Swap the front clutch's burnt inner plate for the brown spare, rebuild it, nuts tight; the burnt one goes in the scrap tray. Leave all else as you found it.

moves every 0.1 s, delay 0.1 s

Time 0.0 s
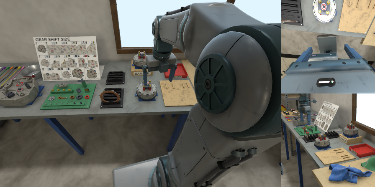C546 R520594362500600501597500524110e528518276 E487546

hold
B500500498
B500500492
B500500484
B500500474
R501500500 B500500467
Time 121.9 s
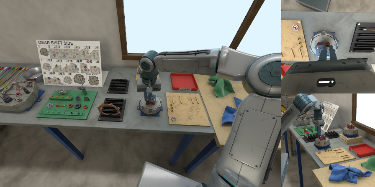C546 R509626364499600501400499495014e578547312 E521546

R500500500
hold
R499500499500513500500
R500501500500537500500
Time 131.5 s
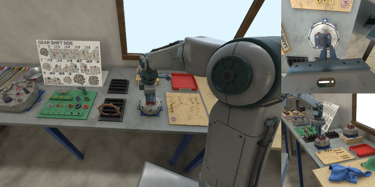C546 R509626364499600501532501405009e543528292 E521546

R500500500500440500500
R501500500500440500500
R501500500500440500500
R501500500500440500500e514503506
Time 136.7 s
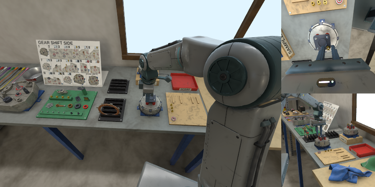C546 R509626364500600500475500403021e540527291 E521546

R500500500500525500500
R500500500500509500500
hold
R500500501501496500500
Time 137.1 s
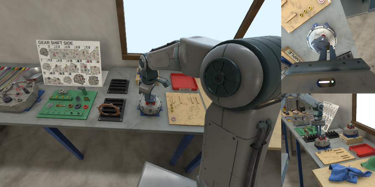C546 R509626364499600500454500411009e539527291 E521546

R500500501501475500500
R500500501500452500500e511501504
R500500501500441500500
R500500500501439500500
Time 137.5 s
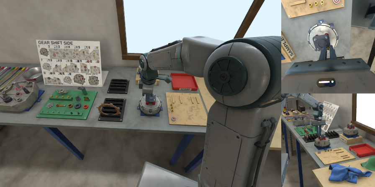C546 R509626364500600500509500400009e542528292 E521546

R500500500501439500500
R500500500500439500500
R500500500500440500500
R500500500500440500500
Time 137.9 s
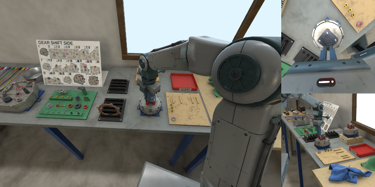C546 R509626364499600501584501445009e546528293 E521546

R500500500500440500500
R501500500500440500500e515503506
R501500500500440500500
R501500500500440500500
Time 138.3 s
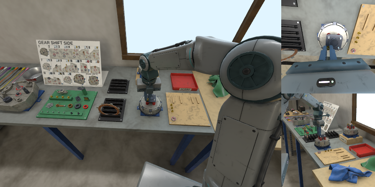C546 R509626364499600500595501531009e552530296 E521546

R501500499501440499500
R501500499501440499500e516506507
R501500500500440500500
R501500500500440500500
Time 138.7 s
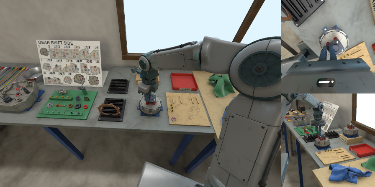C546 R509626364499600501535500594009e558532299 E521546

R501500500501440499500
R501500500501440499500
R501500500500440500500e522513512
R501500500500440500500
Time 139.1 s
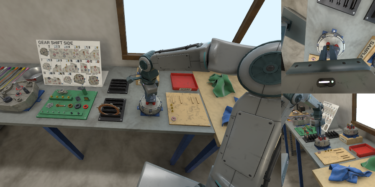C546 R509626364499600501449499586009e566536303 E521546

R501500500500440500500
R501500500501441500500
R501500500501447500500
R501500500500456500500e516516513
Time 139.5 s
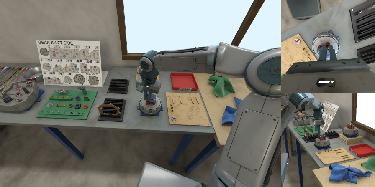C546 R509626363499600501402499518009e575543309 E521546

R501500500500474500500
hold
hold
hold
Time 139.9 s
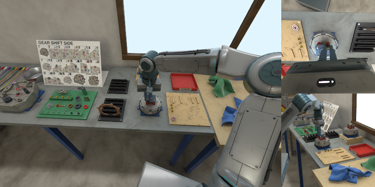C546 R509626364499600501400499495009e577546311 E521546

R501500501500501500512
hold
R500500500500500500500
hold
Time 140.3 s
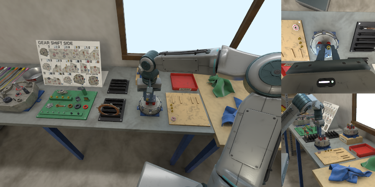C546 R509626364499600501400499495021e577546311 E521546

R499500499500514500500
R499500499500537500500
R499500499500554500500
R500500500500560500500
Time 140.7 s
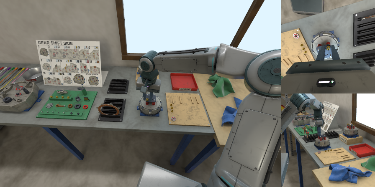C546 R509626364499600501409499541021e572541307 E521546

R500499500500560500500e481486487
R500499500500560500500
R501500500499560501500
R500500500500560501500
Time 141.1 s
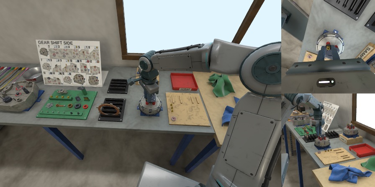C546 R509626364499600501475499597021e564535302 E521546

R500500500500560500500
R500499500499560500500
R500499500499560500500
R501500500500560500500
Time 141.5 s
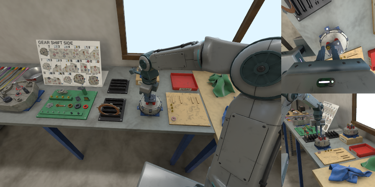C546 R509626364500600500560500580021e555531297 E521546

R500500500500560500500e488495494
R500500500500560500500
R500500500500560500500
R500500500500560500500
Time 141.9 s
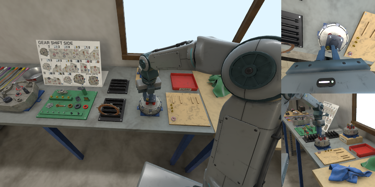C546 R509626364500600501600500503021e549529295 E521546

R500500500500560501500
R500500500500560501500
R500499500500560500500
R500499500499560500500
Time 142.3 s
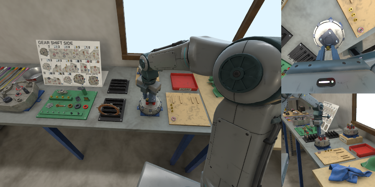C546 R509626364500600501565501424021e544528292 E521546

R500500500499560500500
R500500500500560500500
R500500500500556500500e495499497
R500500500500549500500
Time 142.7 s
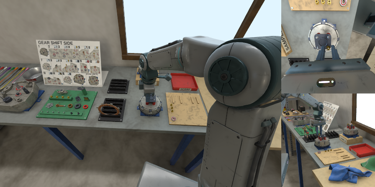C546 R509626364499600501484500401021e541527291 E521546

R501500500500535500479
R500499500500516500500
hold
hold
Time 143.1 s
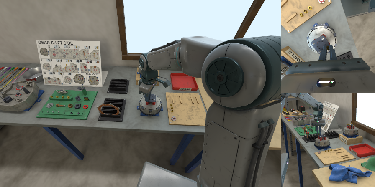C546 R509626364499600500454500411009e539527291 E521546

R500499501501487500500
R500499501501464500500
R500499500500447500500
R500499500500441500500
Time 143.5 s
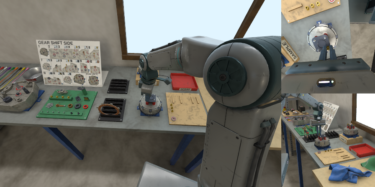C546 R509626364500600500497500400009e541527291 E521546

R500499500500440500500
R500499500500441500500
R500499500500441500500
R500499500500441500500e513502505
